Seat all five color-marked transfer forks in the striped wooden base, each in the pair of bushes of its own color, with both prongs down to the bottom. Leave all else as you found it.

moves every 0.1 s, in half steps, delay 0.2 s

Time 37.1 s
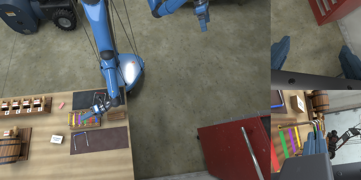C569 R416716283412510454489401498004e452688385 L603656412549577459459479411094e537675467

R500504500501500497520
hold
hold
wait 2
R500500500500500500500
hold
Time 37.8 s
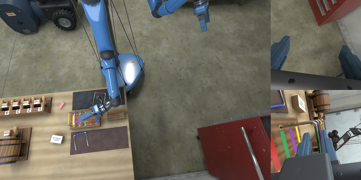C569 R416717283412511454488401498024e452688385 L603656412549577459459479411094e537675467

hold
hold
hold
hold
R511498508495504494500
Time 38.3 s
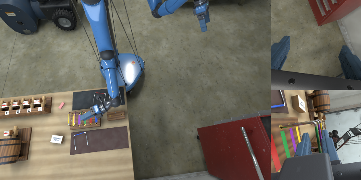C569 R416717283412511454488401498024e452688385 L603656412549577459459479411094e538675467

R521496517489510485500
R528496531476518474500
R528500544467528463500
R526504554462532456500
R522506556462534456500
